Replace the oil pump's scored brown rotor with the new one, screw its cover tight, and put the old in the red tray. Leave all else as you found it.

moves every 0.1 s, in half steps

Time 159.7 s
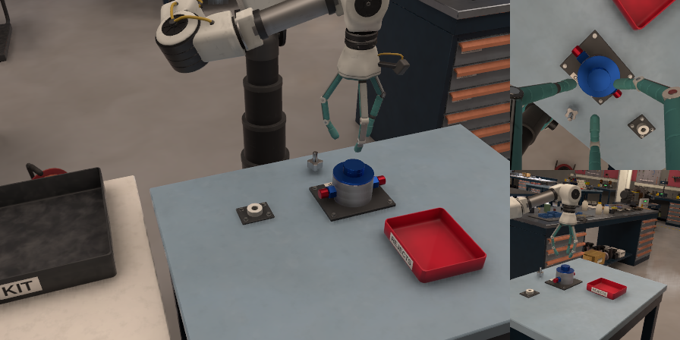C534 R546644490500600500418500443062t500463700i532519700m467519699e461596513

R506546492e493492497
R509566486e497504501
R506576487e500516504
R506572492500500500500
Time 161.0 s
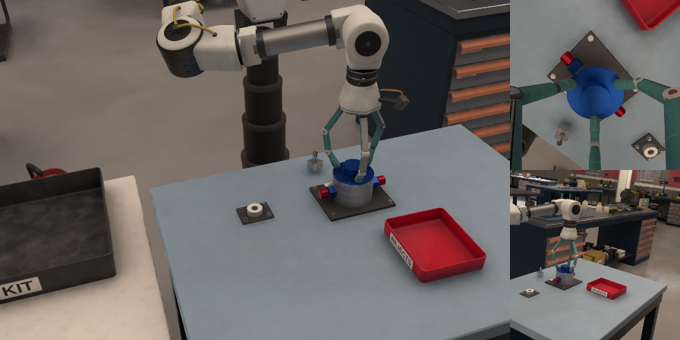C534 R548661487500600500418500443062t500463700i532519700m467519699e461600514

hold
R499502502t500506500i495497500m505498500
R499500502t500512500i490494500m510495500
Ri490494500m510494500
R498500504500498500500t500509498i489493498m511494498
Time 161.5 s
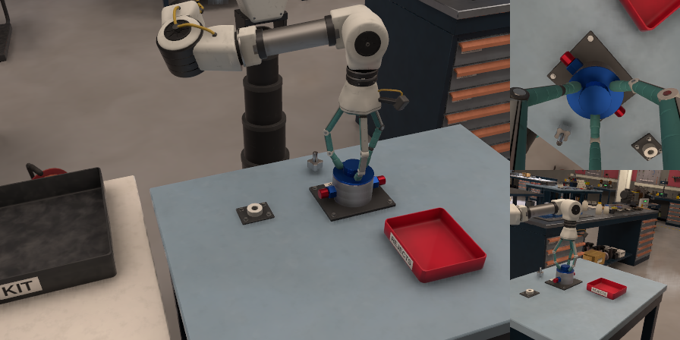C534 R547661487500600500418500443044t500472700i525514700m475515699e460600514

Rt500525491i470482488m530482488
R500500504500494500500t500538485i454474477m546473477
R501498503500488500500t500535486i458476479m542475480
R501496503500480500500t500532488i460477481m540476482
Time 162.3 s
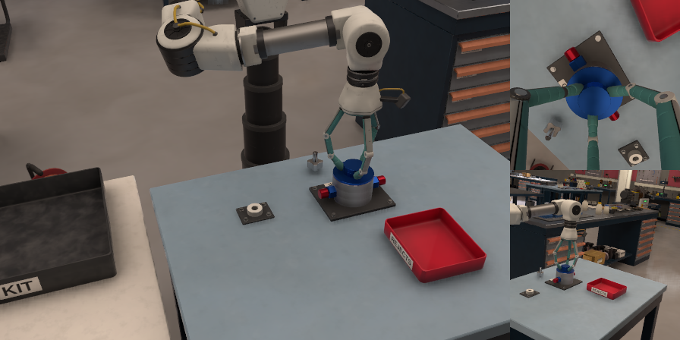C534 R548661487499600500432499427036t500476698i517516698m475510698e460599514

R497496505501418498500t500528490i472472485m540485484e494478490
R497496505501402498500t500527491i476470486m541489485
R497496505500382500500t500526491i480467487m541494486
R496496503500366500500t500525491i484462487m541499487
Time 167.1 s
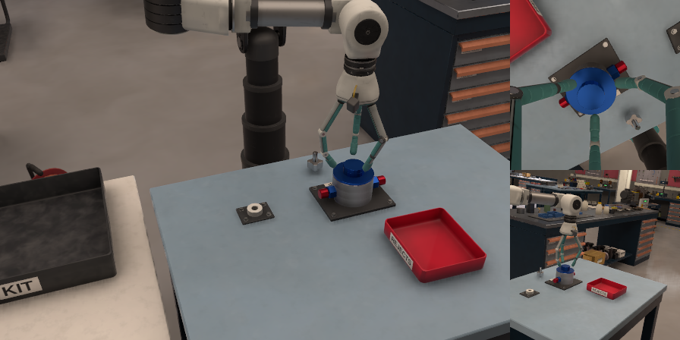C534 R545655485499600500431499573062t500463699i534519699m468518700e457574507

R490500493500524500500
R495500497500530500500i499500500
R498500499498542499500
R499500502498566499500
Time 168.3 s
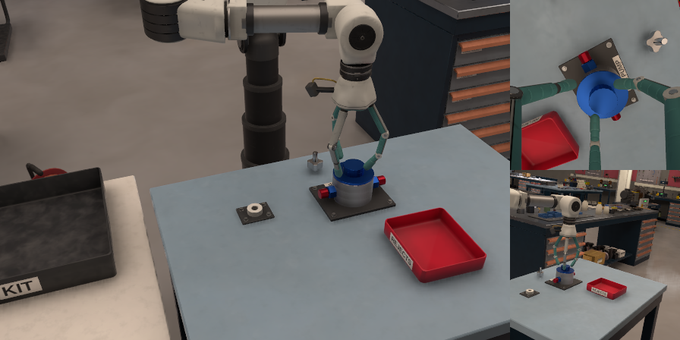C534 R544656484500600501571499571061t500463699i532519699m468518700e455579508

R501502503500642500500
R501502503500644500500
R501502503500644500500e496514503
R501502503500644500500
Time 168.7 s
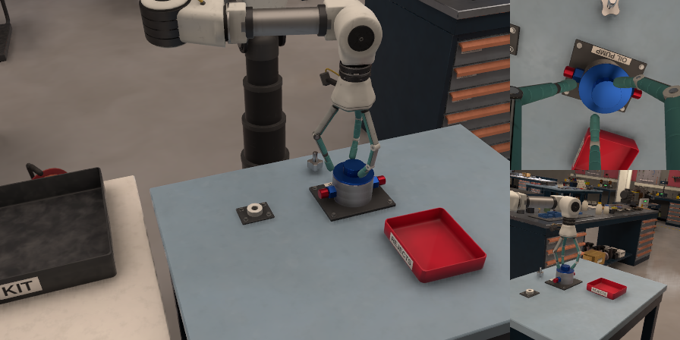C534 R544657484501600501599499510062t500463699i534517699m468518700e455581508

R501502503500642500500
R502504501500642500500i496503500
R502506501500642500500i495505501
R501508498500644500500i494506501e500522504
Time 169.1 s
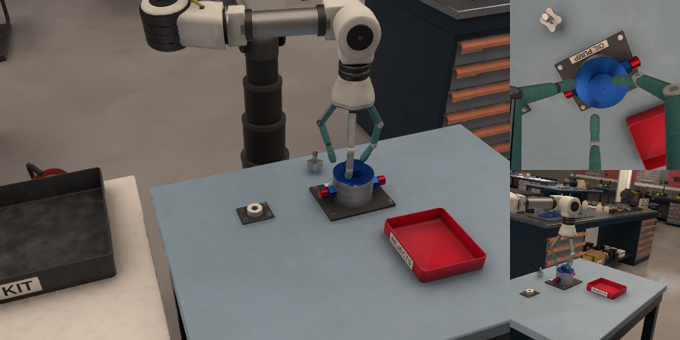C534 R544656485502600501573499431061t500463699i535514698m468518700e455584509

R501510498499644502500i494507502e500520504
R500510500499644502500i494508502e502520505
R499510502501644503500i496507501e504524506
R501502503499644502500i500500499e504522506
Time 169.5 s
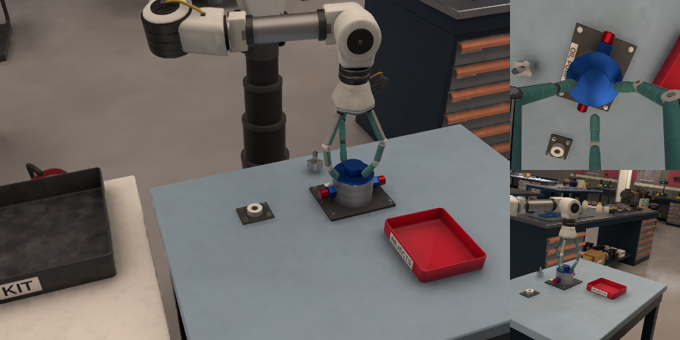C534 R544658484501600500503500400060t500463699i528522700m468518700e455587510

R502500505500642500500i503497499
R501502503500634500500
R502500501498622499500i502498500
R502502501498600499500t500504500
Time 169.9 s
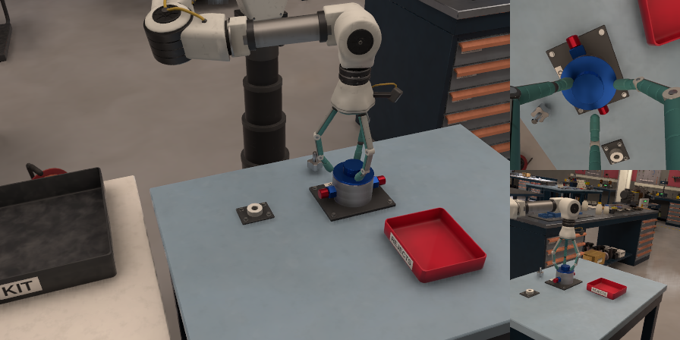C534 R544659485501600500437500422064t500459700i532519699m468518700e456591511

R501502498497580501500t500505500e503512504
R501500498499552502500t500507500
R499500497t500508499
Rt500509499
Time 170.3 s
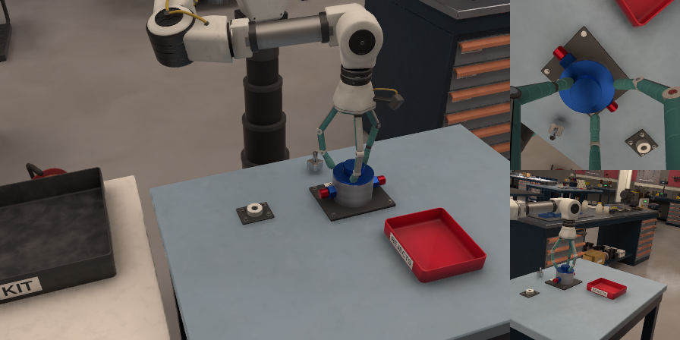C534 R544659485500600499418500443063t500459700i532518699m468518700e456593511

Rt500509499
R496498498t500510499
hold
R496498498t500511498
R504500502t500511498
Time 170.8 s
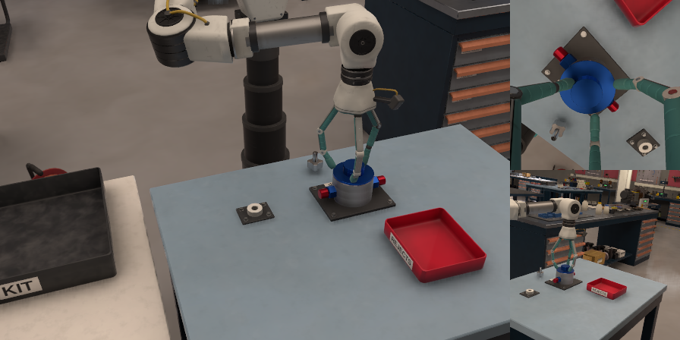C534 R545659485500600500417500444062t500461700i532518699m468518700e456593511

R510500507500500500500t500511498
R514502511t500511498
R518502513
R514500511
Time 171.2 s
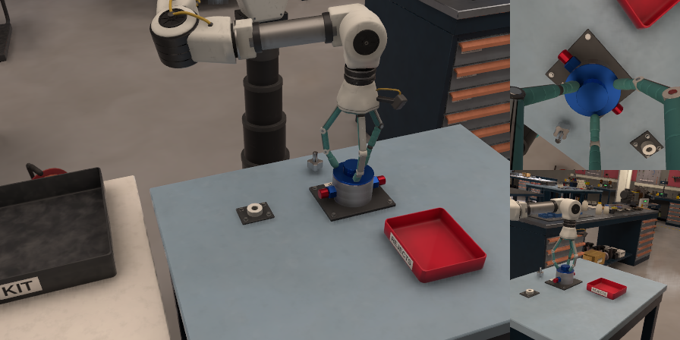C534 R547660487500600500417500444056t500470698i532518699m468518700e458593512

Rt500503500
Rt500500501
Rt500495501
Rt500493501
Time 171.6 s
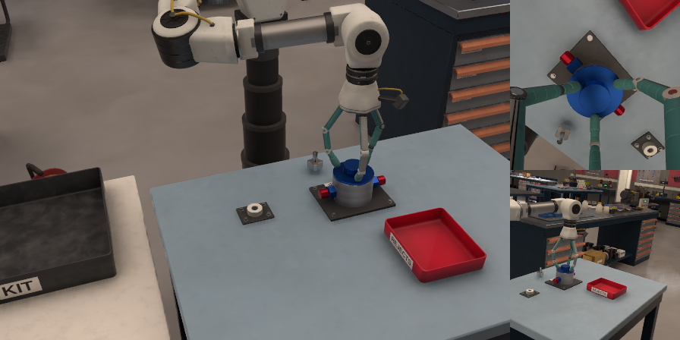C534 R547660487500600500417500444056t500470699i532518699m468518700e459594512

Rt500494501
R501498503t500503500i498499500m503499500
Rt500510500i493496500m507496500
R500500504t500510500i490494500m510494500
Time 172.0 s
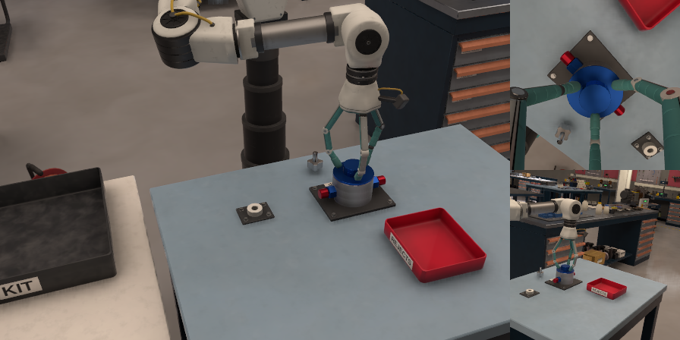C534 R547660487500600500417500444048t500472699i527516699m473516700e459594512

R500502504500498500500t500505500i496498500m504497500
Rt500499500i496498500m504498500
Rt500509497i491495497m510494497
R499500502500498500500t500524493i472484490m528484490
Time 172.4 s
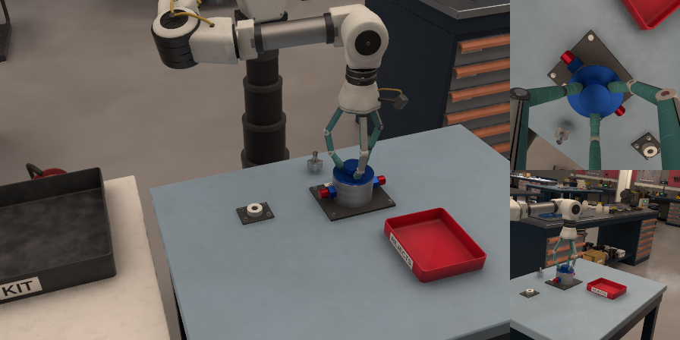C534 R547660487500600500418500443040t500474699i523513699m477513699e459594512

R501500503500496500500t500536486i457475479m543475479
R501498503500494500500t500537485i455474477m545474477
R501496503500490500500t500534487i459476480m541475480
R501496503500484500500t500532488i462477482m538476482
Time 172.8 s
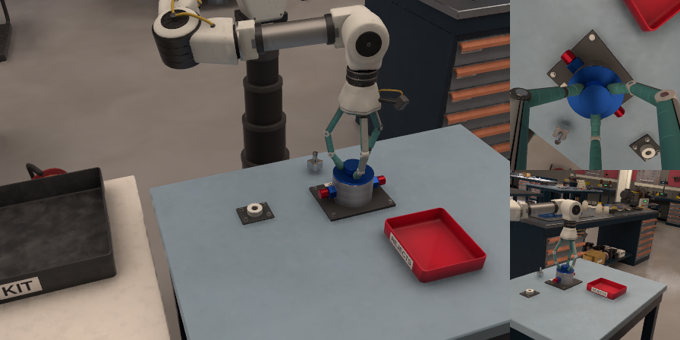C534 R547661487500600500419500441036t500476698i521513698m479513698e459594512

R501496503500480500500t500531489i463477483m537476483
R499496502501476498500t500530489i465477483m537478483
R498496504501474498500i467476484
R498496504501474498500t500529490i468476485m538481484
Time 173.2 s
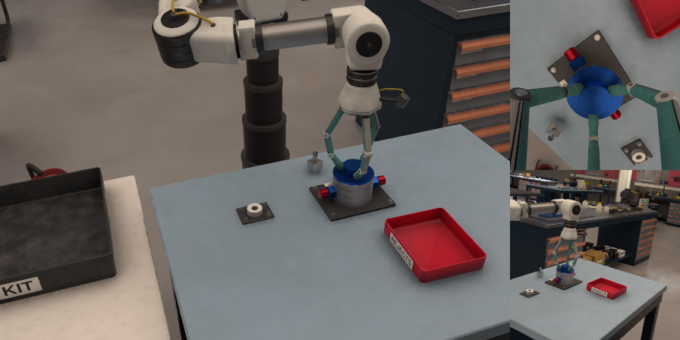C534 R547661487500600500428500431036t500476698i519515698m477510699e459593512

R500496504498476499500t500530489i468474484m540482483
R500496504500480500500
R498496504500484500500i471472485m541485484
R498496504501490498500t500529490i472470485m541487484
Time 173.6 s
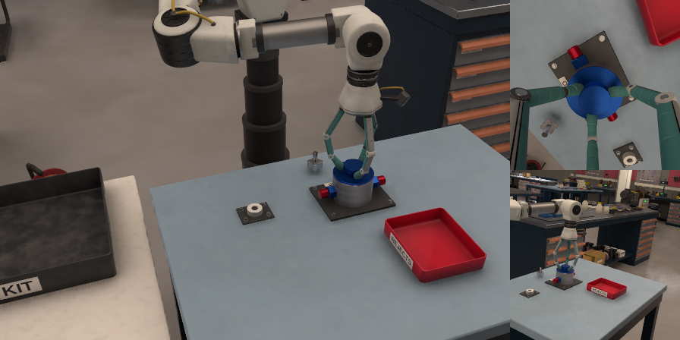C534 R547661487499600500435499424036t500476698i517517698m475509699e459593511

Ri474470485m541488484
Ri475469485m541489484
Rt500528490i476468486m541490485
hold
R498496504500496500500i477467486m542492485
R498496504500492500500
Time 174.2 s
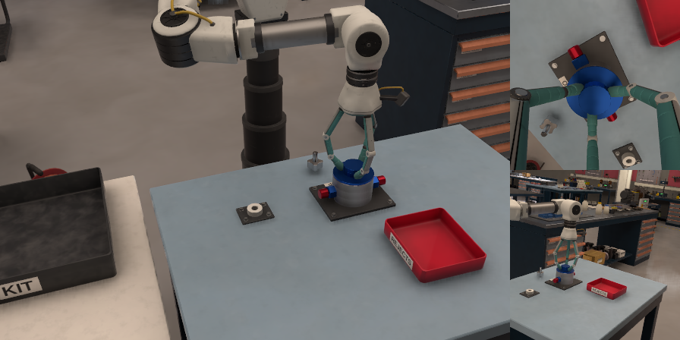C534 R547661487500600500435500424036t500476698i518516698m476509699e459593511

R500496504500486500500t499528490i477466485m543493484
R500496504500480500500t499528490i477465485
R498496504500478500500t499528490i478464485m544494484
Rt499529490i478462485m545494484
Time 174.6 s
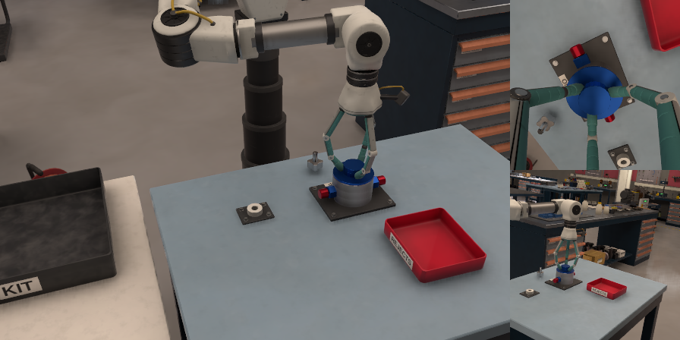C534 R547661487500600500440500420036t500476698i517517698m476509699e459593511

hold
Rt499529490i479460484m545496483
hold
Rt499529490i480459484m545498484
hold
R500496504500492500500t499530490i480458484m545498484
R500496504500488500500t499530490m545499484
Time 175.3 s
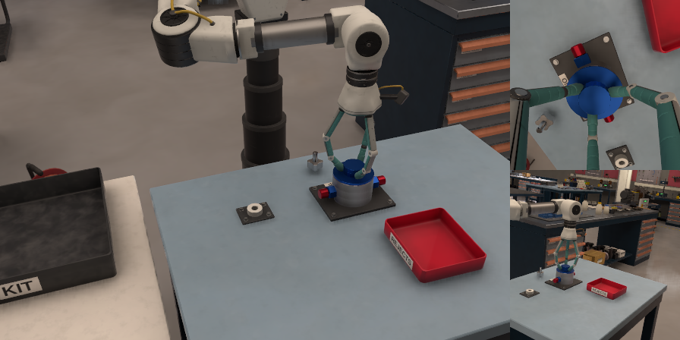C534 R547661487500600500442500419036t500475698i517517698m477509699e459593511

R500496504500482500500t499530490m546499484
R500496504500478500500t499529490m546500484
R500496504500476500500t499529490m546500484e497488496
Rt498528490i481458484
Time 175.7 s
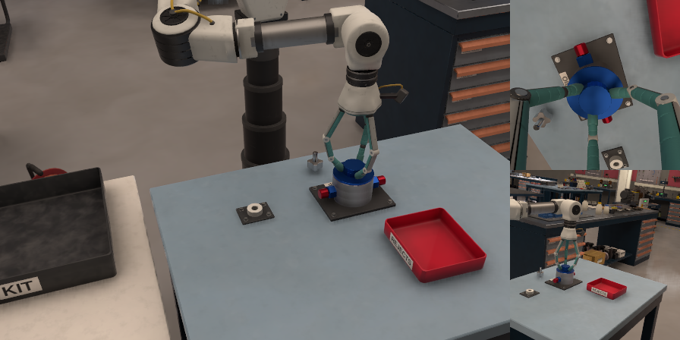C534 R547661487500600500448500414037t500476698i516519698m477509699e459592511

Rt498528491
R499496502500490500500t498528491
Rt498528490i482456484m546501483
Rt498528490
Rt498528491i482456485
Rt499522493i482468489m536495488
R499494502500496500500t500507498i494490498m512499498
R499492502500500500500t500499500i500501500m500501500
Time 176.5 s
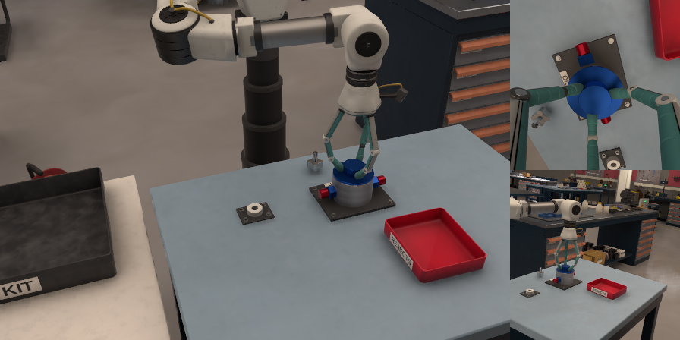C534 R547661487500600500450500413038t500475698i516520698m476509699e458591511

R498492504500506500500t500499500i502501500m499501500
R500492504500512500500t500499500i502500500m499502500
R501492503500518500500t500499500i502500500m499502500
R501494503500522500500t500495500i506501500m496504500
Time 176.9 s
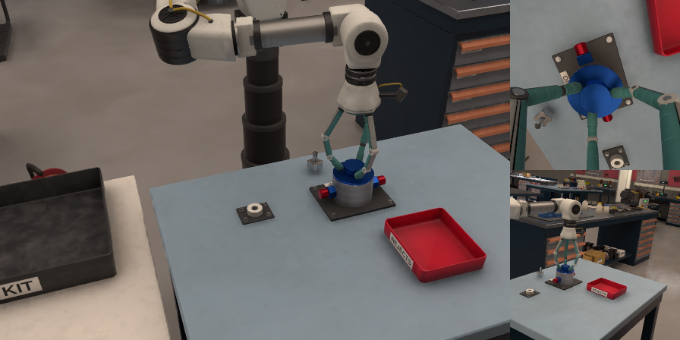C534 R547660487500600500447500416043t500472699i518521699m474510699e458591511

R501496503500526500500t500487500i515502500m491508500
R501496503500528500500t500483500i518503500m488510500
R503496504499528502500t500483501i518504501m486511501
R503496504499528502500t500484501i516506501m485510501
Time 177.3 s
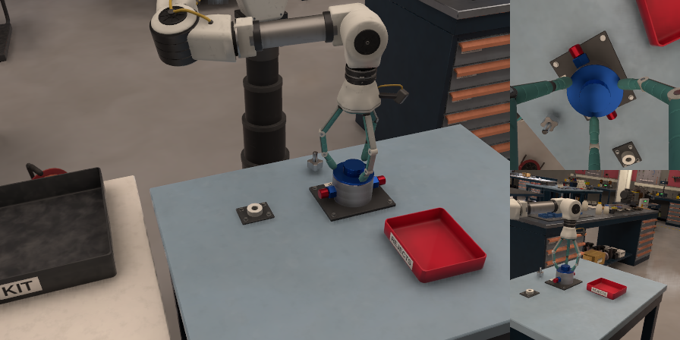C534 R547660487500600500434500425078t500453699i538524699m461521700e458592511

R503498504500528500500t500490500m490507500
R501498503500526500500i506502500
R501498503500524500500t500499500
R501498503500522500500
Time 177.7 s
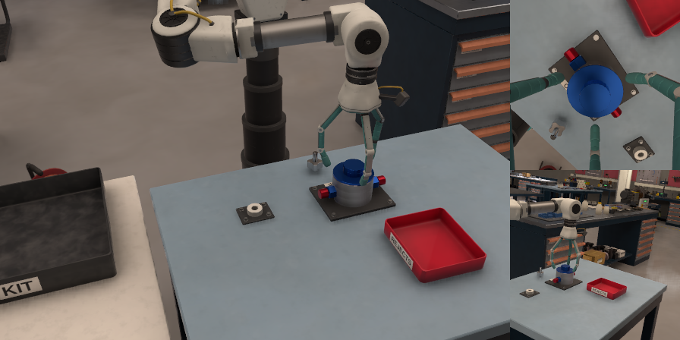C534 R547659487500600500424500435100t500444699i548528700m451528700e459593511

R501500503500520500500
R501500503500518500500
R501500503498516499500
R501500503498514499500
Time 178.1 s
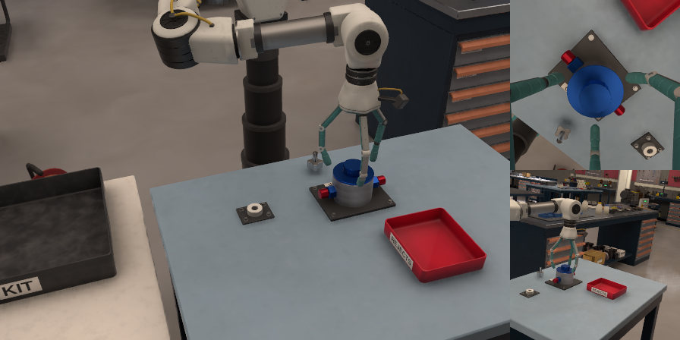C534 R547660487500600500417500444100t500443700i549528700m451528700e459594512

R501502503500512500500
R501506503500510500500
R501508503499508502500
R501510503499508502500
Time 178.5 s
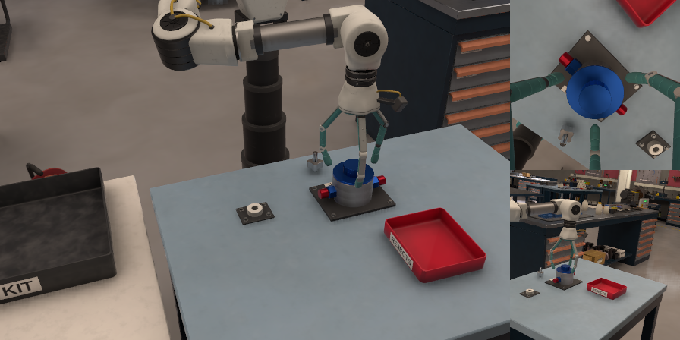C534 R547661487500600500414500449100t500443700i549528700m451528700e459595512

R501508503
R501506503500504500500
hold
hold
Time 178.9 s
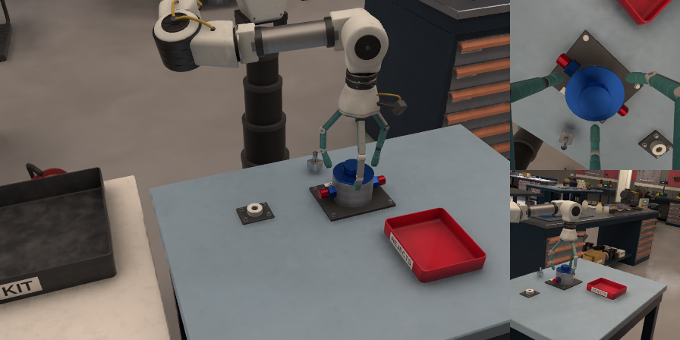C534 R547662487500600500413500451100t500443700i549528700m451528700e459596512

hold
Rt500503500i498499500m502499500
R501500503t500508500i493496500m507496500
Rt500501500i498499500m502499500
Rt500512499i484491499m516491499
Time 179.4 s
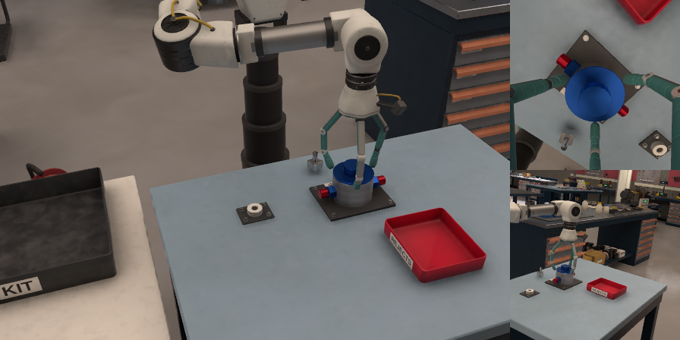C534 R547663487500600500413500451089t500449700i544526700m456526700e459596512

R501498503500498500500t500502500i498499500m502499500
Rt500505500
Rt500516498i480488497m521488497
R501498503500498500500t500533493i458475488m543476488
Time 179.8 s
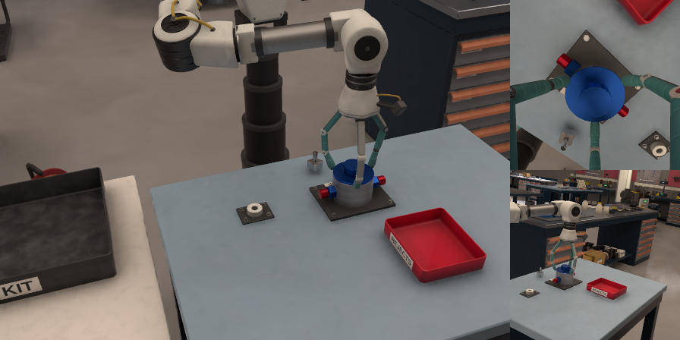C534 R547663487500600500413500451082t500453699i541524700m459524700e459596512

R501498503500496500500t500546487i442466477m558467477
R501498503500492500500t500541490i447470481m553470481
R499496502500488500500t500535492i454474485m547475485
R498496504500484500500t500529495i460476489m542479489e497490496
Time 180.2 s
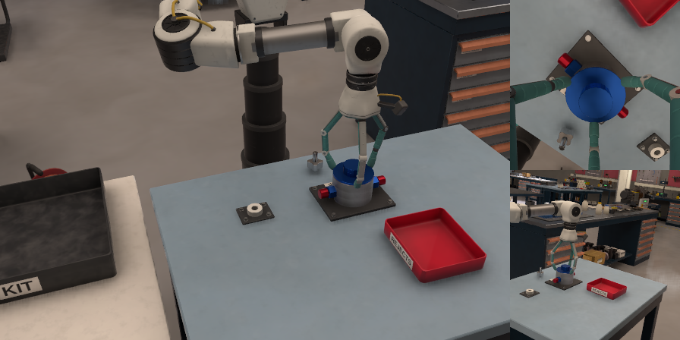C534 R548663487500600500415500447080t500455698i540525699m458522699e459596512

R498496504500482500500t500525496i465478491m538483491
R498496504498478499500t500523496i469478492m536485492
R498496504500478500500t500522497i471478493m536488493
R498496504500476500500i472477493m536490493
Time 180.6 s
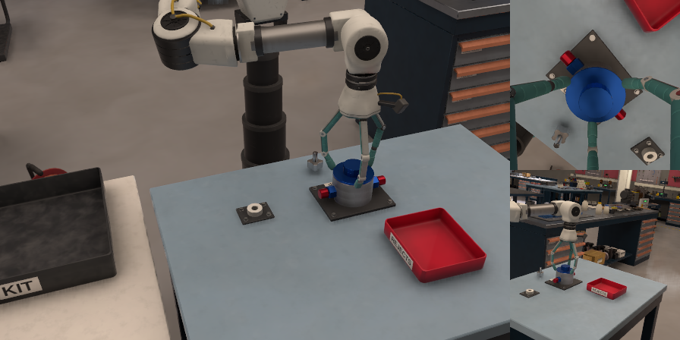C534 R547663487500600500420500440081t500454699i538528699m457520699e459594512

R499498502500478500500i472475493m537492493
R499498502500480500500t500523496i472472492m539493492
R499496502499484502500i473470492m540494492
Ri474470492m541496492
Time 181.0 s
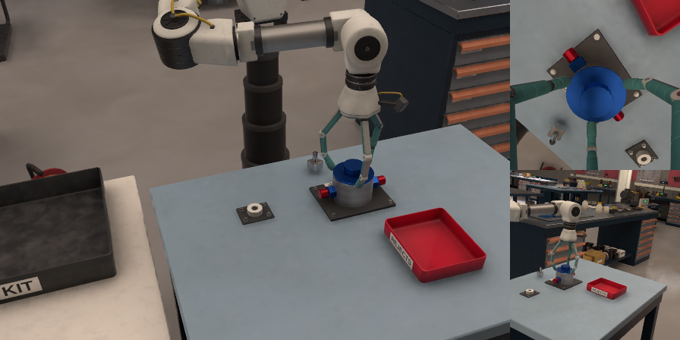C534 R547663487500600500425500434081t500454699i539529699m457519699e459594512

R500496500i474469492m541497492
R502498501498494499500t500525496i474469492m536491492
Rt500526496i472469492m533485493
hold
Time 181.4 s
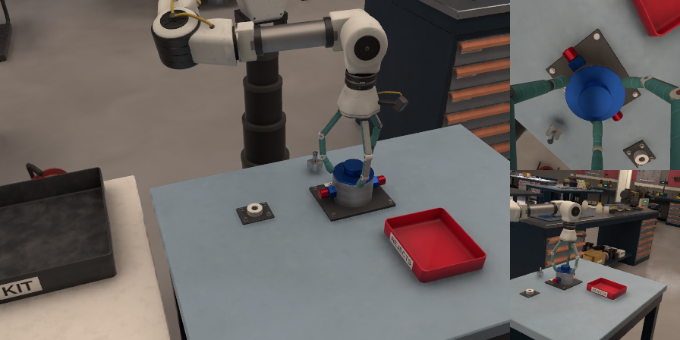C534 R547663487500600500426500433081t500453699i540526699m463527699e459594512

Rt500531494i465466488m539480489
Rt500544489i451459479m553472480
R501496503500494500500t500546488i449457478m555471479
Rm555470479
R502496501500492500500i449456477
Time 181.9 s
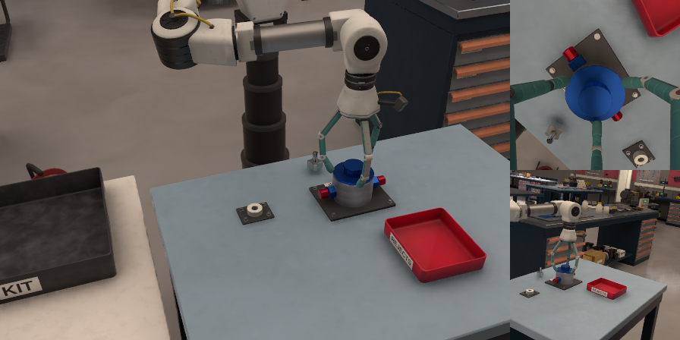C534 R547663487500600500426500433080t500453698i539526699m463525699e458594512

R504496502500488500500
R503498504500484500500
R503498504500482500500
R502506505499480502500t500540489i450469480m549469480
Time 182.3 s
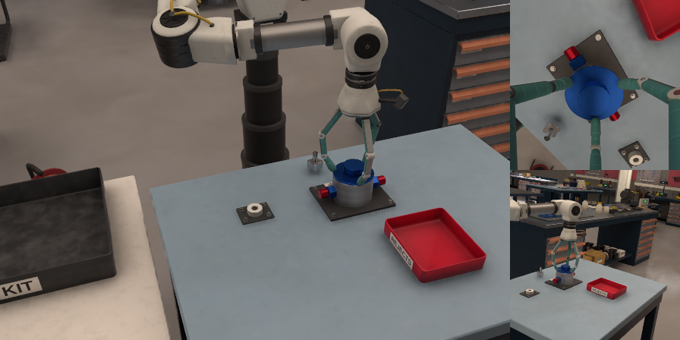C534 R547662487500600500429500429072t500457698i535523699m464522698e459593512

R502506505500476500500t500536492i456471484m545472484
R501506507500476500500t500533493i460472486m543475486
R498506508500476500500t500530494i464473488m542477488
R497506510500478500500t500528495i468474489m541480489
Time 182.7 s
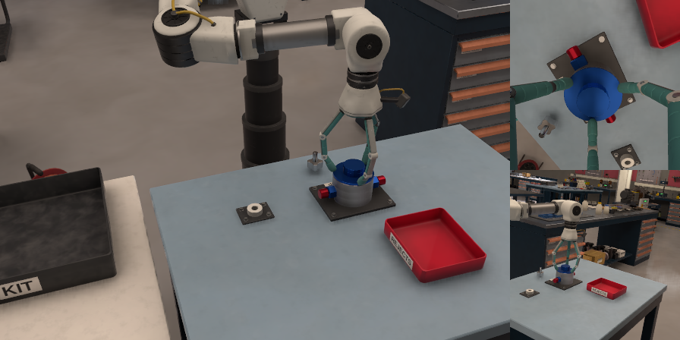C534 R548662486500600500437500423072t500458698i530527699m459519699e459593511

Rt500526495i471474490m539482490
Rt500524496i473475491m538484491
Rt500523497i475475492m536485492
R498506508500492500500t500522496i476476492m535486492
Rt500521497i477476493
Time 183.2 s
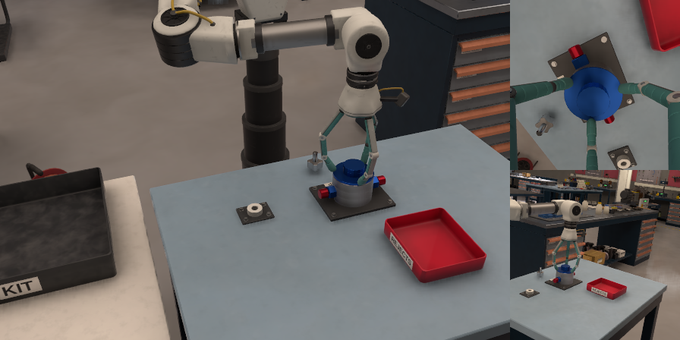C534 R548661486500600500439500420072t500458698i530528699m459517699e459593511

Ri478477493m533487493
R498506508500494500500t500520497i477481493m532487493
R498502508500500500500t500512499i486486496m523492496
R498498508500506500500t500498501i503496500m506502500
R498494508500514500500t500488502i514502501m495509501
R498494508500522500500t500486502i516503501m492510501
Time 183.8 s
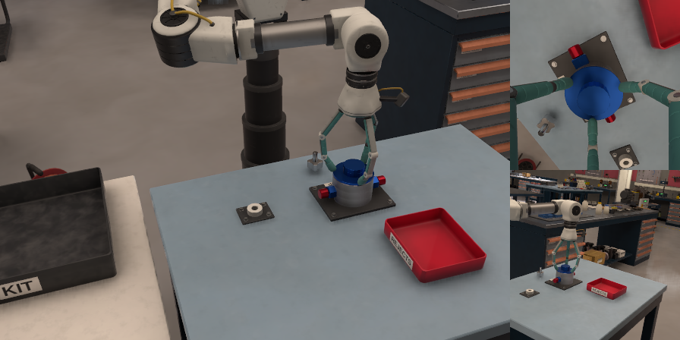C534 R547661487500600500437500422075t500455699i534527699m461520699e459593511

R499496506500528500500t500486501i517502500m490509500
R501496503500532500500t500496500i507499500m496503500e498498499
R501498503500534500500t500501500i502498500
R501498503497534501500i499499500m501499500
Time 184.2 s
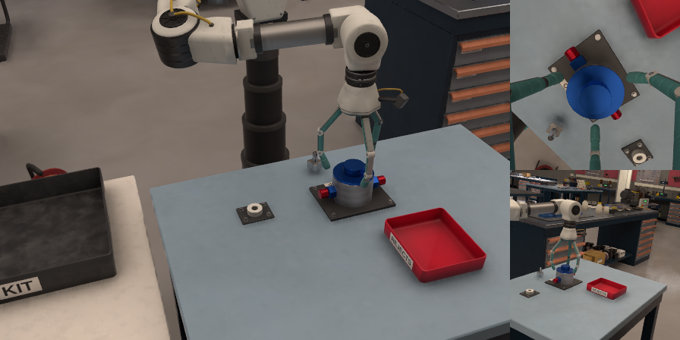C534 R547661487500600500425501434100t500443700i549528700m451528700e458593512

R501504503499530502500
R501506503500526500500i499500500
R501508503500520500500
R501508503500516500500
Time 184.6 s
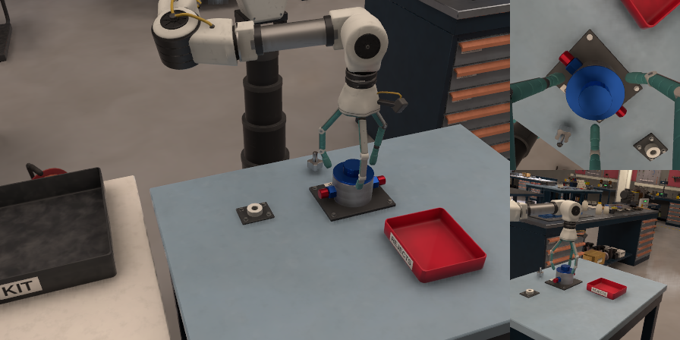C534 R547662487500600500416500446098t500445700i548528699m452528700e459594512

R501506503500512500500
R501504503
hold
hold
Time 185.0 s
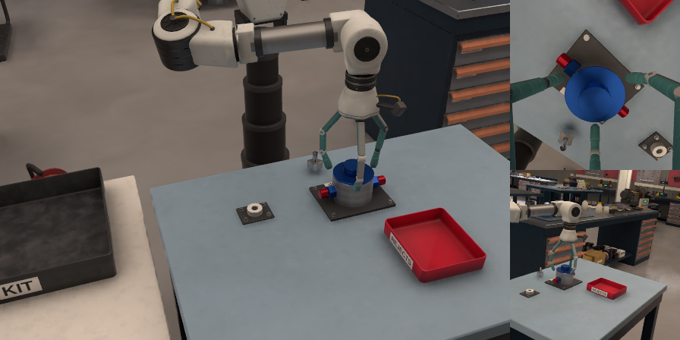C534 R547663487500600500413500450098t500445700i548528700m452528700e459595512

hold
Rt500502500i498499500m502499500
Rt500508500i493496500m507496500
R503498504t500511500i490494500m510494500
Rt500500499i499499500m501499500
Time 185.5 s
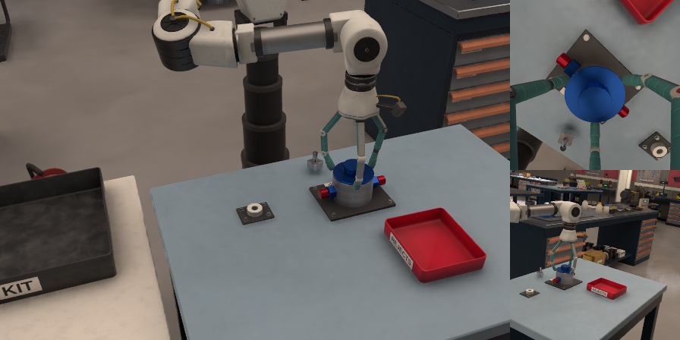C534 R547663487500600500413500450085t500451700i543525700m458524700e459595512

Rt500512498i484491498m515491498
Rt500529494i463478491m537479491
Rt500545488i444468479m555468479
R501498503t500544488i444468479m556468479
R499498502500498500500
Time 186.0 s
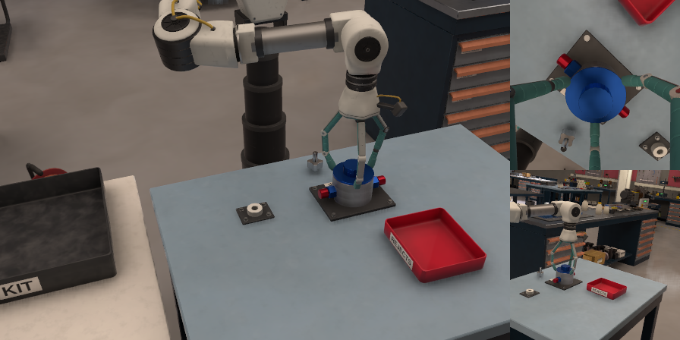C534 R547663487500600500413500450080t500455698i541524699m459523699e459595512

R499498502t500542489
R499498502500496500500
R499498502500492500500
R499498502500488500500
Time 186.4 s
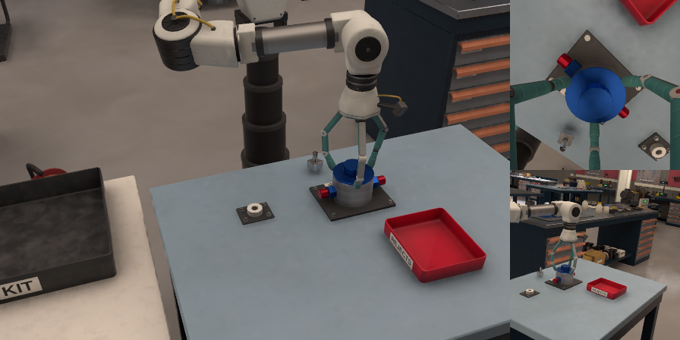C534 R547663487500600500414500449080t500455698i540525699m459523699e459595512

R499498502500484500500i445467479m557470478
R499498502500482500500
R498498504500478500500i447465480m559473479
R498498504500476500500i449464479m560475479
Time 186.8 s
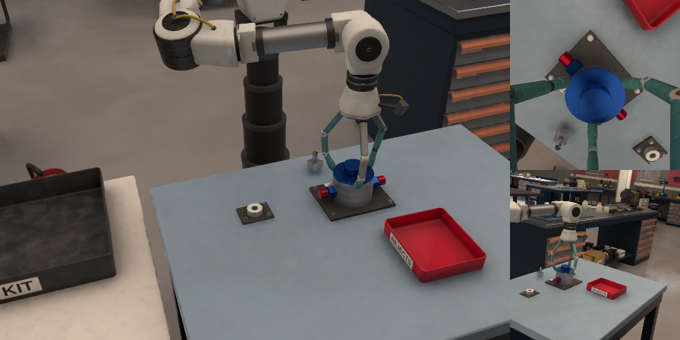C534 R548663487500600500418500442080t500455698i537527699m456520699e459595512

R498498504500474500500i450462480m561477479
R497498505500474500500i452461480m562479479
R496498503500474500500i453459480m563481479
R496498503500476500500i454456480m565483479
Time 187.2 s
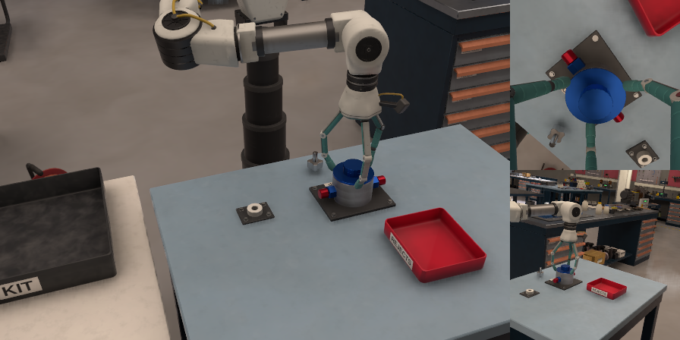C534 R548663487500600500423500436080t500455698i536530699m455517699e459594512

R496498503500478500500i455454480m566485479
hold
Ri456452479m567487478
hold
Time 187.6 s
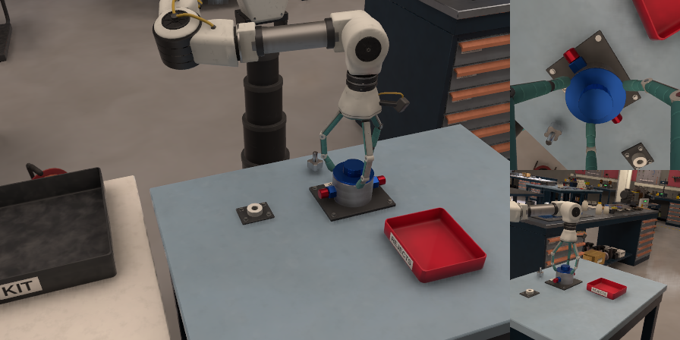C534 R548663487500600500427500431080t500455698i536529699m455518699e459594512

Ri456451479m567488478
hold
Rt499542490i456452479m567488478
hold
